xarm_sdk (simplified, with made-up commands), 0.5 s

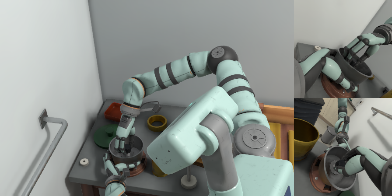R 533 -262 70, 0 1 -100, 4 100 1, 17, tips 19 26 104, 16 57 105, 3 54 104. L 531 -246 47, -8 -98 -17, -100 8 0, 81, tips 13 14 101, 18 -98 99, 4 -96 102. Base. Camera -81 553 1072, 42 -66 -62, -86 -50 -5
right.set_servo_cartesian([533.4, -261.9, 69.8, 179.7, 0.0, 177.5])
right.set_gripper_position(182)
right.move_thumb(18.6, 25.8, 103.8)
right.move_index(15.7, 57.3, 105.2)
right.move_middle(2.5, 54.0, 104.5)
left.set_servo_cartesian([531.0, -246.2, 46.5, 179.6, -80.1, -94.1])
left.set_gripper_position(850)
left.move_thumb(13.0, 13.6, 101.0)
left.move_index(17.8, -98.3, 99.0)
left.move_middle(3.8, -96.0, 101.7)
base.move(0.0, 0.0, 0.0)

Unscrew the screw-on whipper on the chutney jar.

right.set_servo_cartesian([532.4, -262.3, 70.1, 179.7, 0.0, 189.4])
right.set_gripper_position(37)
right.move_thumb(8.5, 46.0, 95.7)
right.move_index(16.8, 39.0, 99.2)
right.move_middle(3.7, 47.4, 101.7)
left.set_servo_cartesian([530.5, -246.8, 46.4, 179.0, -80.1, -93.7])
left.set_gripper_position(849)
left.move_thumb(12.8, 11.7, 101.2)
left.move_index(17.6, -95.6, 100.0)
left.move_middle(3.5, -94.2, 102.2)
